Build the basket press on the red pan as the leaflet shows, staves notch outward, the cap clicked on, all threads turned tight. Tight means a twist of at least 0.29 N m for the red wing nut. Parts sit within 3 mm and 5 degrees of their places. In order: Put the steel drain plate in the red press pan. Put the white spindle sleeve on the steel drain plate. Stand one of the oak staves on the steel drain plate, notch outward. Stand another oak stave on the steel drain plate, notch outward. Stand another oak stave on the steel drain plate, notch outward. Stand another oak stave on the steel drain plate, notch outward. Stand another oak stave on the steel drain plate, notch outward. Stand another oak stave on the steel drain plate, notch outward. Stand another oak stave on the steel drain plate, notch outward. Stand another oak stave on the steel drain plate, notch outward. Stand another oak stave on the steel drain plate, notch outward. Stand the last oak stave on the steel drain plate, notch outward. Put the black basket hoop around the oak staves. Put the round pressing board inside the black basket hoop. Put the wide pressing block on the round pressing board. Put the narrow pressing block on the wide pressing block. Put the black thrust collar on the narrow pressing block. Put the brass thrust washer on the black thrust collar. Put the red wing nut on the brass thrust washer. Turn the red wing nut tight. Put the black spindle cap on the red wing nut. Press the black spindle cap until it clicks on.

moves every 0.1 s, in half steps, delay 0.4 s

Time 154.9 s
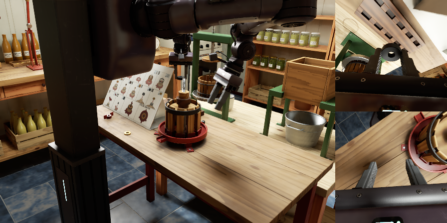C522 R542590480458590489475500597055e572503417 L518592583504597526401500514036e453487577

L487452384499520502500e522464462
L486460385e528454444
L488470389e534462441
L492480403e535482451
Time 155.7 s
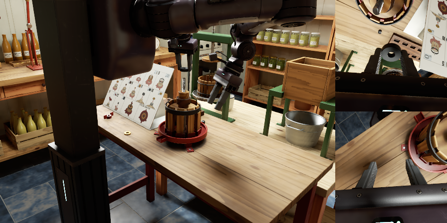C522 R542590480458590489475500597055e572503418 L519570533512597523411500546036e461469560

hold
hold
hold
hold
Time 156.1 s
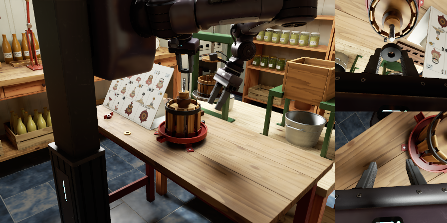C522 R542590480458590489475500597055e572503418 L519569520512597523412500547036e466468554

hold
L496500502
hold
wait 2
L492508493
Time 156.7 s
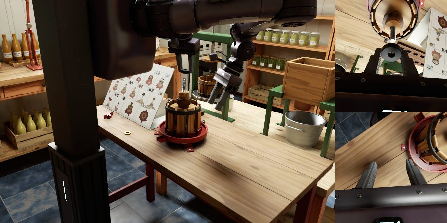C522 R542590480458590489475500597055e572503418 L519569520512597522412500547036e467468553

L489518487
L492522491
L495522497
L496528500
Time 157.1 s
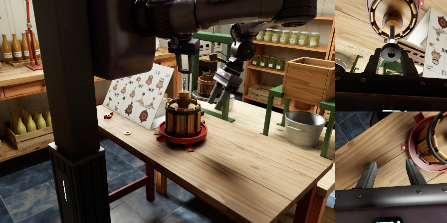C522 R542590480458590489475500597055e572503418 L519569520512597522412500547036e466468554

L496534500
L498548499
L498558499
L496546500
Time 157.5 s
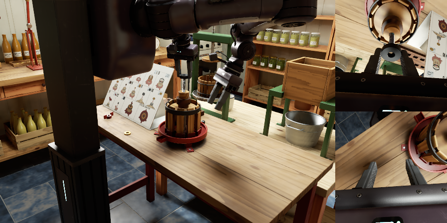C522 R542590480458590489475500597055e572503418 L518574518512597523412500547036e469470553

L496526500501500498500
L496510500
L496502500
hold
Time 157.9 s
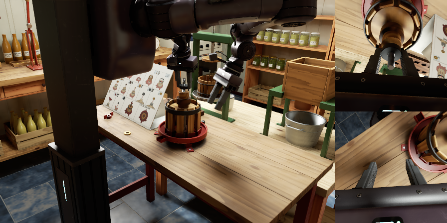C522 R542590480458590489475500597055e572503418 L518586518512597523412500547036e473476552

hold
L497500501500500500513
hold
hold
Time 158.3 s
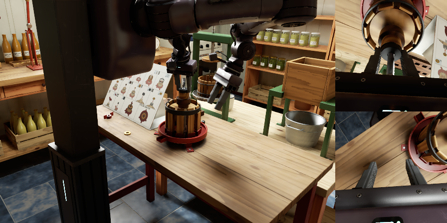C522 R542590480458590489475500597055e572503418 L518588518513596523412500547036e475478552

hold
L497496498
L496484495
R496500500500500500495 L490470497498494499500
R485502505499502497500 L476456521491468495500
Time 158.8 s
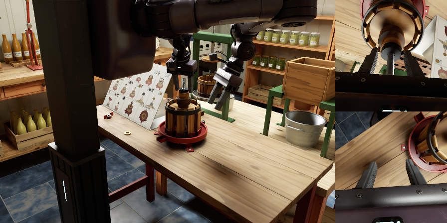C522 R542590480458590489475500597055e572503418 L518588518512596523412500547049e475478552

R469508510500504496500 L458452552483442493500
R441516514501506494500 L436466583482428492500
R415524515501508491500 L416488601481424493533
R394532515502508489500 L405508595481426496500
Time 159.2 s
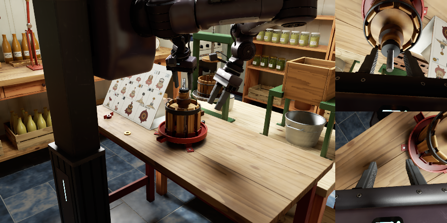C522 R542591480458590489475500597055e572503418 L517584518512597522409501542049e474477552

R383540515502508489500e512516574 L399526587485430498500e381532570
R381544518502508489500e509522605 L396540576487434499500e378536554
R384546525502508492500e502536628 L396550564488440500500
R387548536502508492500e483546645 L393558556490446501500
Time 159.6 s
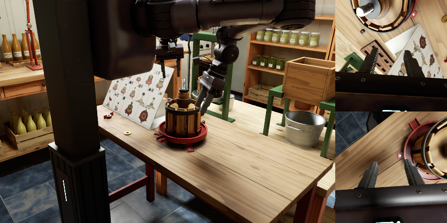C522 R527595483463592491480501598050e573504422 L502578537508599513401509488049e453476572

R391550548502508492500e464554650 L392566551492450502500e372572521
R394552554502508492500e444560643 L391572543492454502500e367590506
R399552559502508492500e429558630 L393574537494462503500e368590488
R403554566502506492500e417558614 L394578531496474502500e374582466
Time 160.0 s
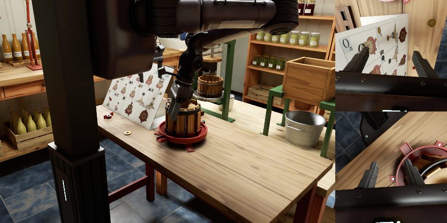C522 R501605488469595494485502599050e575510444 L480588553503600506419506442084e426484585

R409554572503506495500e409550597 L396580527499484502500e380570451
R420554574503506495500 L401580523e398550441
R430552573503504495500 L406578522
R442544564502502497500 L423570518
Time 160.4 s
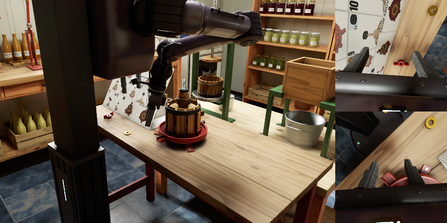C522 R479617501475597496491502600050e563523476 L456605563501600500441500419084e396503586

R458536552 L442558512
R475526534 L464542507
R487516518 L482526503
R497508505 L494510499
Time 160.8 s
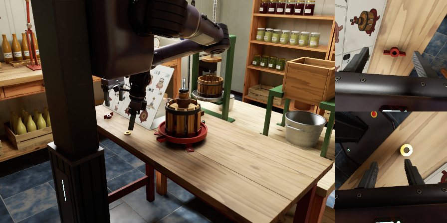C522 R461630518479598498495501600050e543533495 L434623568500600499445500416084e373514574

hold
L499498497
R499498497
hold
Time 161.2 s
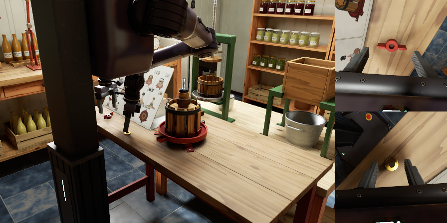C522 R456635526479598498495501600050e533537500 L427631570500600500445500416084e368514571

hold
L503498495
R504500498 L506498494
hold
hold
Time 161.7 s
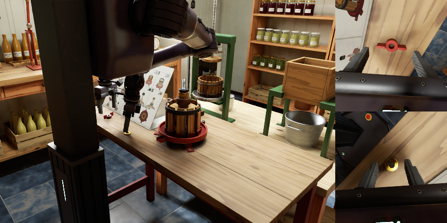C522 R456635525479598499495500600050e533537500 L427632570500600500445500416084e368514570

hold
R499510497500502500500
R501522498
R501524498502502501500
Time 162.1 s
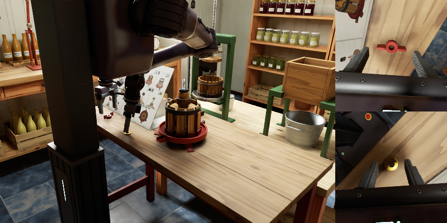C522 R456635525479598499495500600050e533537500 L427631570500600500445500416084e369515571

R501518498502502501460
R502510497501500498460
R499502497501500498460
hold
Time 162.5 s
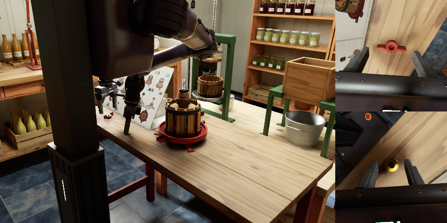C522 R456638526479598499496501600050e532539499 L427631570500600500445500416084e369515571

hold
R501498498500500500460
hold
hold
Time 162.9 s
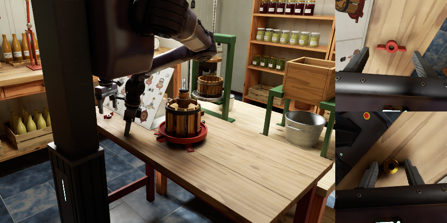C522 R456640526480598500497500600050e532540499 L427631570500600500445500416084e369515571

hold
hold
R499494497
R499482497
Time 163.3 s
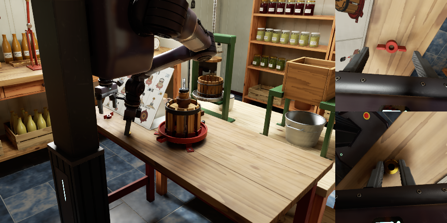C522 R456640526480598499497500600029e532540499 L427631570500600500445500416084e369515571

R502468497
R514442492e524466502
R528418488e540450498
R548402484
R562396481
R572396479
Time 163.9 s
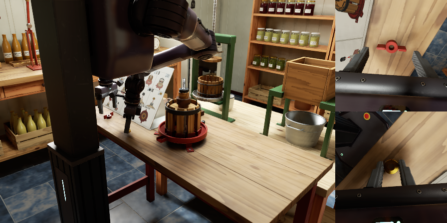C522 R456637526480598500497500600029e533539499 L427631570500600500445500416084e369515571

R578398481
R583402481e569430441
R586404483e560408437
R587406486e552406431
